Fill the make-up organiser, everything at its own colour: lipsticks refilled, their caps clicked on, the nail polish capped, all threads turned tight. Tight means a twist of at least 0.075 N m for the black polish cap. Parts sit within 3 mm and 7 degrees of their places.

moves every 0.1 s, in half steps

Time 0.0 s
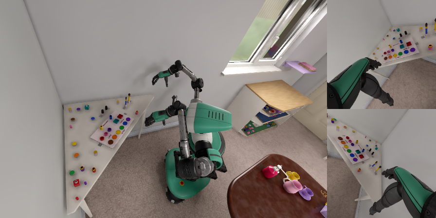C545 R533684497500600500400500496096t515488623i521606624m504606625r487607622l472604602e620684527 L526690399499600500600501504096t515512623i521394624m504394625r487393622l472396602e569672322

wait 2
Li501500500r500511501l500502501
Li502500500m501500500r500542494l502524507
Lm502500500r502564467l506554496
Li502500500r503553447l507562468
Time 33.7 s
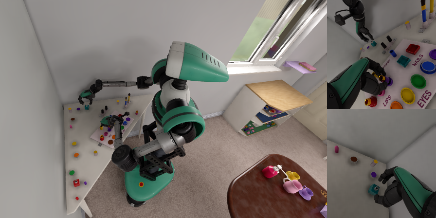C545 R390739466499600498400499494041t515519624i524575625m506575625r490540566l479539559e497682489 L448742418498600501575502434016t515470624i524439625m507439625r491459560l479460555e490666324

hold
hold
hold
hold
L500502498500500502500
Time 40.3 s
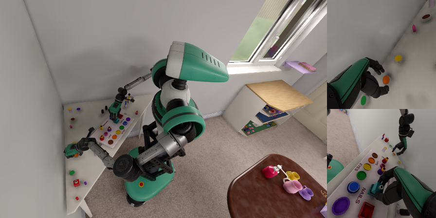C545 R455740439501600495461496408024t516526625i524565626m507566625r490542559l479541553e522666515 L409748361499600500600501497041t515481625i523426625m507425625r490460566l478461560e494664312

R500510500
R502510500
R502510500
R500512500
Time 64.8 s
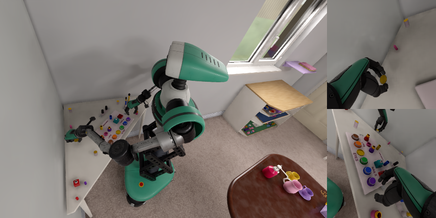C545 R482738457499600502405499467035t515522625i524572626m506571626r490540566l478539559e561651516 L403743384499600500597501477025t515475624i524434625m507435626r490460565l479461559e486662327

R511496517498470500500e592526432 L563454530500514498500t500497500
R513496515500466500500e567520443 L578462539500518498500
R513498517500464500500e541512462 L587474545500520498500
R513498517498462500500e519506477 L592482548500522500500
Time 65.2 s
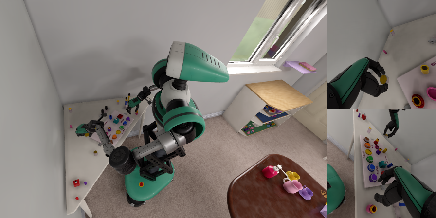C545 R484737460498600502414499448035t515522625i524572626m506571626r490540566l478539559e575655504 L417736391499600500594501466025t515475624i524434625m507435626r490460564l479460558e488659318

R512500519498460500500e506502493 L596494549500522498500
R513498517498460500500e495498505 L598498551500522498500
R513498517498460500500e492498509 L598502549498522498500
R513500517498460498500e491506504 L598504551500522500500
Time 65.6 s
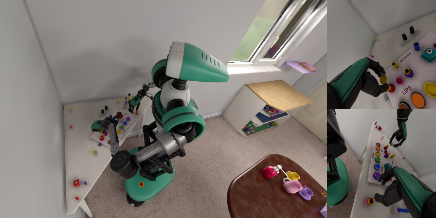C545 R488737464498600500435499424035t515522625i524572626m506571626r490540566l478539559e576655504 L440735402499600500587501450025t515475624i524434625m507435626r490460564l479460557e491661314

R513502517498462498500e495516497 L596510549500522500500
R513502517498462500500e498522489 L594518548500522498500
R513502517498462500500e497528485 L589528545500520498500
R513502517498462500500e493530484 L579536541500518500500
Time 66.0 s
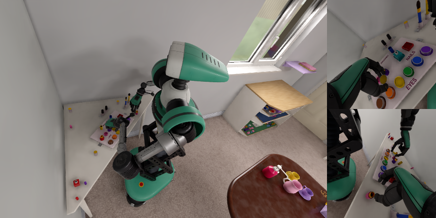C545 R490738468499600498459498409035t515522625i524572626m506571626r490540566l478539559e575659502 L460739412499600501578501438025t515475624i524434625m507435626r490460564l479460557e493665315

R512506519498462500500e490530488 L553544528500514500500
R511508517500466500500e487526493 L526542514
R508512512500476500500e489522494 L509528504
R505516505500486500500e492520490 L502512500
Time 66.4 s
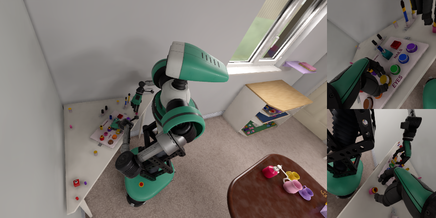C545 R492740471499600498479497402035t515522625i524572626m506571626r490540566l478539559e573665500 L465746415499600501575501434025t515475624i524434625m507435626r490460564l479460557e495670318

R502512500
R500506500500498498500
hold
R500498500500500500500
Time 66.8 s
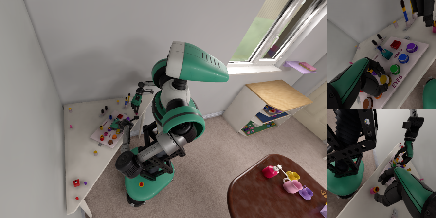C545 R493741471500600498481498402035t515522625i524572626m506571626r490540566l478539559e572667500 L465747415499600501575501434025t515475624i524434625m507435626r490460564l479460557e495670319

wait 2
R500500500
hold
L500500500
L500502500497500505500
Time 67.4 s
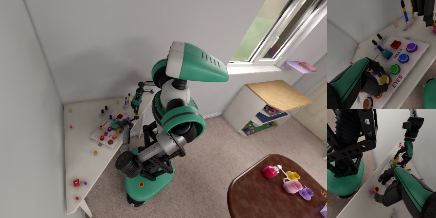C545 R493741471500600498481498402035t515522625i524572626m506571626r490540566l478539559e572667499 L465747415499600500575501434025t515475624i524434625m507435626r490460564l479460557e495670319

L500504500496500511500
L500506500
L500510500499500504500
L500510500
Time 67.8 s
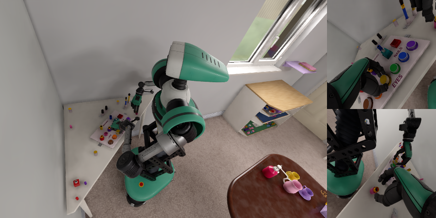C545 R493741471499600498481498402035t515522625i524572626m506571626r490540566l478539559e572667499 L465748415494600499575504434025t515475624i524434625m507435626r490460564l479460557e496672319

L502506500
L500502500
hold
hold
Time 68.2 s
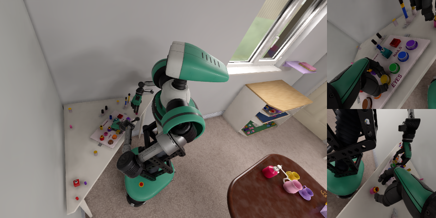C545 R493741471500600498481498402035t515522625i524572626m506571626r490540566l478539559e572667499 L465749415494600499575504434025t515475624i524434625m507436626r490460564l479460557e496672320

R500512500 L500498500t500498500
R500526502 Lt500499500m500501500
R500530502 L500498500t500501500i500499500m500499500
R500528500t500504500i500497500m500496500 Lt500501500i500498500m500498500
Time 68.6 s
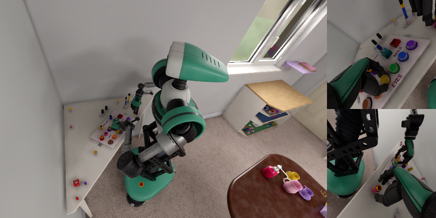C545 R492746471500600498481498402034t515522625i524572626m506571626r490540566l478539559e571668499 L465749415494600499575504434027t515476625i524433625m507435626r490460564l479460557e496672320

R502522500t500506500i500494500m500494500 Lt500502500i500497500m500497500
R502514500m500494500 L500496500t500503500i500497500m500497500
R500506500t500505500i500494500m500494499 L500480498t500505500i500495500m500492500r500500501l500500501
Rt500505500i500494500m500494499 L498464489500496500500t500495500i500503500m500501500r500500502l500501502
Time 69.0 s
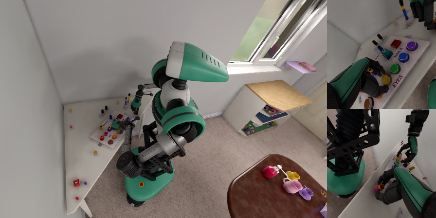C545 R492749471500600498481497402021t515528625i524565626m506564625r490540566l478539559e570669499 L465746415494600499575504434035t515479625i524429625m507430626r490460564l479460558e496672319

Ri500494500m500494500 L490458461500484500500t500492499i499503500m500504499r500500501l500501501
Rt499504500i500494500m500495500 L480462428502472500500t500496500i500502500m500503500r500500501l500501501
Rt500502499i499498499m500500499 L474472409502466500500t500497500i500501500m500501500r500500501e525482438
R500498498t500507498i499498499m500499499r500500498l501500499 L474482402500462500500t499500500i500501500e529482441
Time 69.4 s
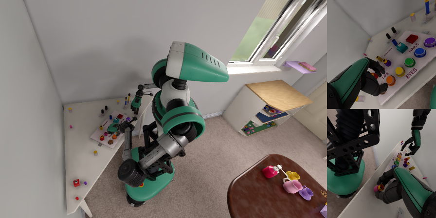C545 R493749471499600498481498402017t515529625i524561626m506561625r490540566l478539559e570669499 L461739400494600499587505451025t515473625i524432625m507433626r490460566l478461559e500668309

R498482498r500500497l501500497 L472490402500462500500t500499500e532486445
R495462495500496500500t501507498i500496499m500497499 L474496402502462500500e537488449
R484442478500490500500t501506499m500496499r500500497 L474498402502462500500e536486454
R470430459500482500500i499496499l500500498 L474498402500460500500e535486460
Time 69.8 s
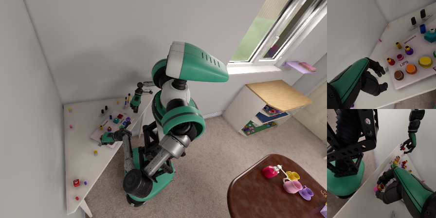C545 R490740468499600498485498401016t515530624i524561626m506561625r490540562l479540556e570668500 L455738379494600498597505477024t515473624i524433625m507433626r490460566l478461559e507665298

R453436441500472500500 L474500400500460500500e532486464
R444448429500466500500r500501498l500501498 L474502402500462500500e532486466
R439464422500464500500 L472502402500462500500e529484469
R439476420500464500500 L472500402500462502500e526484473
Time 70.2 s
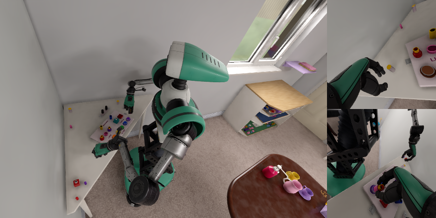C545 R479730453500600498510498401016t515530625i524561626m506560625r490541560l478541554e552671508 L449738358495600497600505506024t515473624i524433625m507433626r490460566l478461559e514662290

R439488420500464500500 L474500402500462502500e523484476
R439496420498462500500 L474500402502462500500
R437498419498462500500 L474500402502462500500
R437500419498462500500e388548438 L474500400500462502500
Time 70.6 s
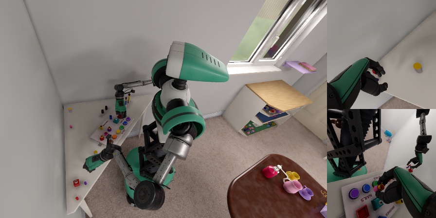C545 R466729436501600499537498407016t515530625i524561626m506560625r490541560l478541554e526679505 L444738337495600497594506533024t515473624i524433625m507433626r490460566l478461559e519659286

R436500417500464502500 L474500402500460502500
R438502417498464502500 L474500402500460500500
R437506419498462502500 L474502402500462500500e501488494
R437514419500462502500 L474504402500462502500e499490496
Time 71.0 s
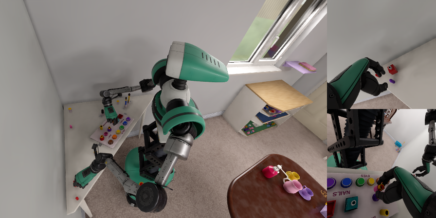C545 R453730419501600498561498421016t515530625i524561626m506560625r490541560l478541554e504686488 L438739317496600496581506558024t515473624i524433625m507433626r490460566l478461559e521657284

R439526422500466502500 L475508407500464502500e496496499
R447536430500470500500 L477514413502466500500
R465540454500478500500 L484518439500476500500
R482540478500488502500 L491522467500486502500
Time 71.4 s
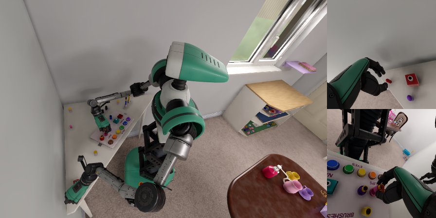C545 R443738406502600499575498434016t515530625i524561626m506560625r490541560l478541554e488685470 L433742301496600495567506574024t515472624i524433625m507433626r490460566l478461559e520657284

R495528495 L498516489
R500512500
hold
hold
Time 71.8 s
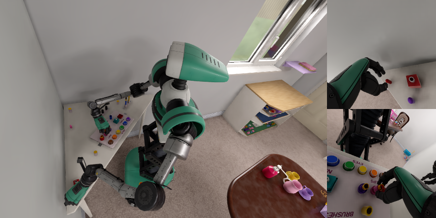C545 R443741406501600499576498435016t515530625i524561626m506560625r490541560l478541554e488685468 L433744300495600495566507575024t515472624i524433625m507433626r490460566l478461559e519658285

hold
hold
R500500500
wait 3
R500500500
R500502500500500502500
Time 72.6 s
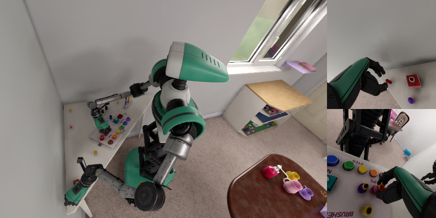C545 R443741406501600499576498434016t515530625i524561626m506560625r490541560l478541554e488685468 L433744300495600495566507575024t515472624i524433625m507433626r490460566l478461559e519658285

R500506500
R500510502
R500512500
R500510500
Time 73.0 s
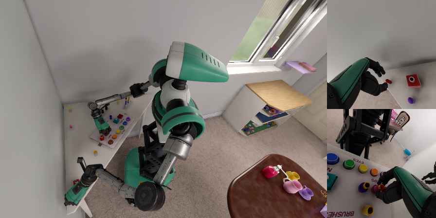C545 R443743406500600498576499435016t515530625i524561626m506560625r490541560l478541554e488686467 L433744300495600495566507575024t515472624i524433625m507433626r490460566l478461559e519658285

R502510500
R502512500
R500512500t500505499i500498500m500498499
R500508500t500502500i500499500m500499500
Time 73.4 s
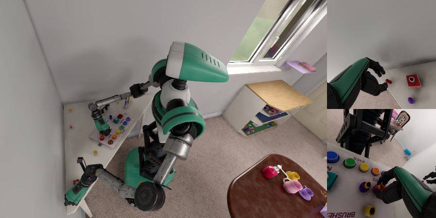C545 R443745406500600499576499435016t515530625i524562626m506560626r490541560l478541554e488686467 L433744300495600495566507575024t515472624i524433625m507433626r490460566l478461559e519658285

Rt500499500i500501500m500501500
Rt500499500m500501500
Rt500498500i500502500m500502500
Rt500498500i500503500m500503500
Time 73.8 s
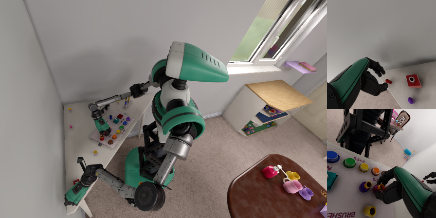C545 R443746406500600499576499435019t515528625i524563626m506562626r490541560l478541554e488686467 L433744300495600495566507575024t515472624i524433625m507433626r490460566l478461559e519658285

Rt500495500i500506500m500507500r500500501l500500501
Ri500506500m500508500r500500502l500499502
R500500500m500506500r500501503l501498503
Rr500501503l501498503
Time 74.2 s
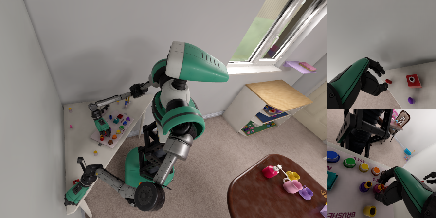C545 R443746406500600499576499434031t515524625i524569626m506570626r490541562l479539557e488686467 L433744300495600495566507575024t515472624i524433625m507433626r490460566l478461559e519658285

Rr500500502
R500498500r500500502l500500502 L500500500
R500486500 L500508500
R500470502r500500502 L500518502
